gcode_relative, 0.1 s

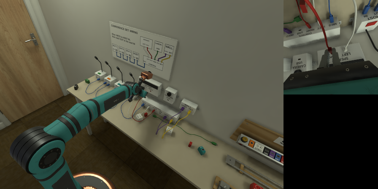R 772 200 182, 72 12 -68, -18 98 -1, 11. Base. Camera 180 -367 880, 53 54 -65, 74 -67 5

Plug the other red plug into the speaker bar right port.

G91 G1 X0.9 Y0.0 Z-0.4 A0.0 B0.0 C0.0 S0.0
